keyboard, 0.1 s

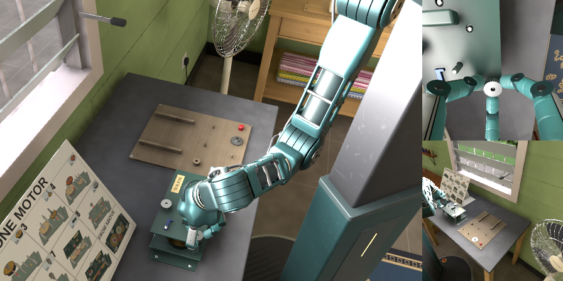R 40 797 505, 0 100 0, 67 0 -74, 26, tips 0 -22 152, 18 10 152, -18 11 152. Base. Camera 892, 6 70 71, 100 -9 0

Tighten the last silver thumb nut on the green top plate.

-
